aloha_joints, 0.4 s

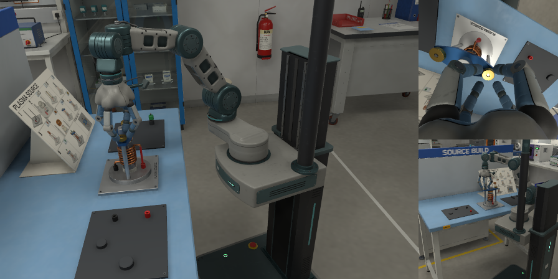R joints 80 -90 25 65 -42 90 0, 484 -44 1078, 0 0 -100, 62 79 0, 37, tips 0 -28 158, 28 0 157, 0 28 157, -28 0 157. Torso joints 568. Base. Camera 601 934 1552, -34 -81 -47, -92 40 -3
[1.403, -1.576, 0.437, 1.130, -0.727, 1.574, -0.004, 0.23, 0.000, -0.028, 0.158, 0.028, 0.000, 0.157, 0.000, 0.028, 0.157, -0.028, 0.000, 0.157, 0.568, 0.000, 0.000, 0.000]

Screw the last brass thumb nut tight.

[1.285, -1.409, 0.435, 1.138, -1.103, 1.567, -0.540, 0.23, 0.000, -0.028, 0.158, 0.028, 0.000, 0.158, 0.000, 0.028, 0.157, -0.028, 0.000, 0.157, 0.568, 0.000, 0.000, 0.000]
